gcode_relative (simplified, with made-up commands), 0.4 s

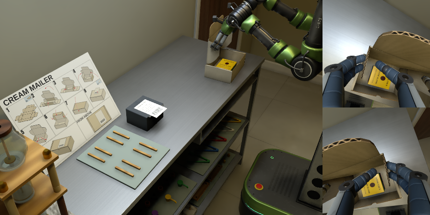R 522 -68 181, 48 5 -88, -20 -97 -16, 22, tips 0 -7 145, 12 30 147, -12 33 147. L 518 75 182, 48 -2 -88, 25 -95 16, 22, tips 0 7 145, 12 -31 146, -12 -35 147. Base. Camera -14 1488 891, 41 -69 -59, -86 -51 0

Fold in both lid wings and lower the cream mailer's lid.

T1 G91 G1 X0.0 Y0.0 Z0.0 A0.0 B0.0 C0.0 S0.0
T1 M100 (thumb) 0.0 10.9 -6.0
T1 M100 (index) 0.0 -9.8 -2.5
T1 M100 (middle) 0.0 -11.4 -2.3
T2 G91 G1 X0.0 Y0.0 Z0.0 A0.0 B0.0 C0.0 S0.0
T2 M100 (thumb) 0.0 -11.8 -7.8
T2 M100 (index) 0.0 12.2 -2.8
T2 M100 (middle) 0.0 13.2 -3.3
